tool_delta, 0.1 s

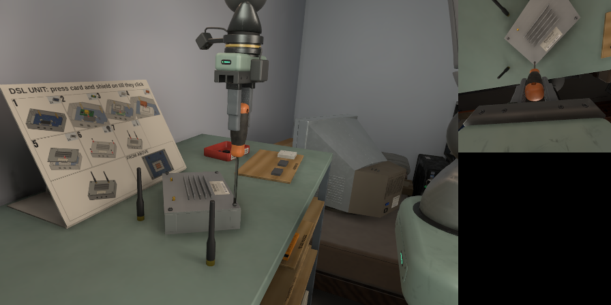R 24 103 567, 1 100 0, 50 0 87, 31. Base. Camera 322, 1 28 96, 100 -4 0

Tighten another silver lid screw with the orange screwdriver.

R501499503500500558491
